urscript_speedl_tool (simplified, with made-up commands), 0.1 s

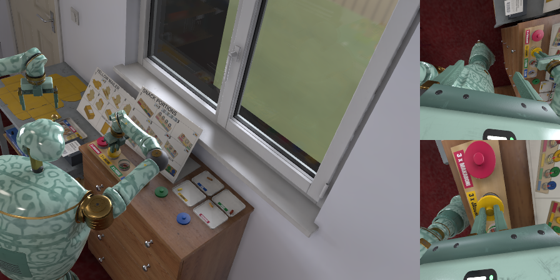R -240 1374 1436, -14 98 13, 73 1 69, 18. L -516 1073 1322, 0 100 0, 95 0 32, 110. Base. Camera 2404, 10 65 75, 99 -16 0

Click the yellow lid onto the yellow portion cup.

right: speedl(in_tool([0.013, -0.002, 0.014, 0.00, 0.00, 0.00]), a=5)
right: rq_move(232)
left: speedl(in_tool([0.000, 0.000, 0.000, 0.00, 0.00, 0.00]), a=5)
left: rq_move(0)
set_base([0.000, 0.000, 0.00])
